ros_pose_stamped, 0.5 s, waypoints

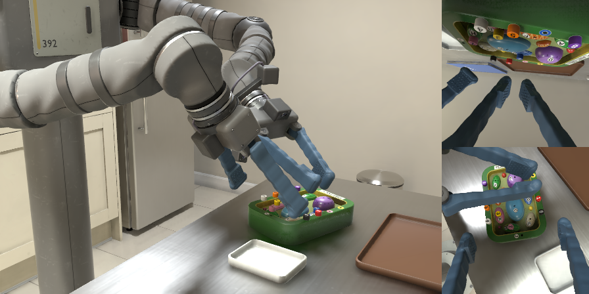R 705 -73 72, 15 55 -82, 96 -27 0, 124. L 756 -2 84, 84 -22 -50, 26 97 0, 14. Camera 1066 -623 315, -61 75 -26, 77 63 0
right_pose: {position: {x: 0.7049, y: -0.0729, z: 0.0720}, orientation: {x: -0.762, y: -0.576, z: -0.236, w: 0.181}}
right_gripper: {position: 0.1240}
left_pose: {position: {x: 0.7562, y: -0.0022, z: 0.0840}, orientation: {x: 0.112, y: 0.859, z: -0.063, w: 0.495}}
left_gripper: {position: 0.0139}

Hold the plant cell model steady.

right_pose: {position: {x: 0.7060, y: -0.0694, z: 0.0625}, orientation: {x: -0.758, y: -0.579, z: -0.239, w: 0.182}}
left_pose: {position: {x: 0.7562, y: -0.0021, z: 0.0806}, orientation: {x: 0.113, y: 0.859, z: -0.063, w: 0.496}}
